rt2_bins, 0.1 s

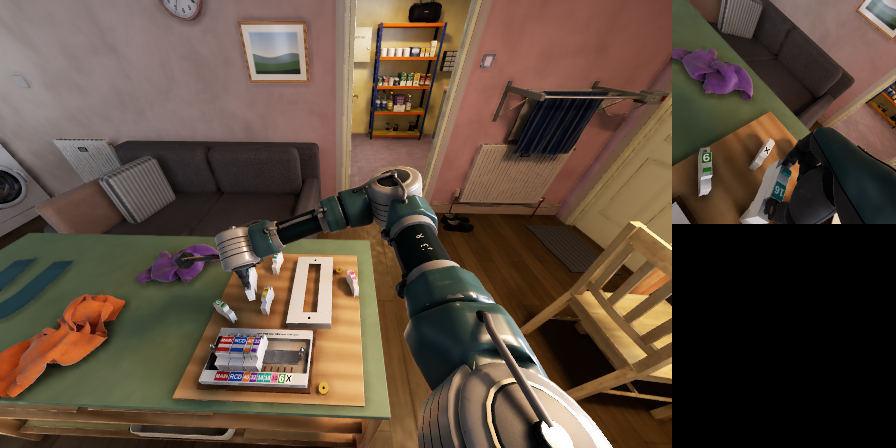R 591 -116 988, 3 7 -100, 93 -37 0, 23, tips 15 19 124, 14 71 125, 7 44 64, -9 41 57, -21 41 52. Base. Camera 121 -58 1493, 61 -49 -63, -63 -78 0

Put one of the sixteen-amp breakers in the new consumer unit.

0 122 129 129 128 128 153 234 128 128 128 128 128 128 128 128 128 128 128 128 128 128 128 128 128 128
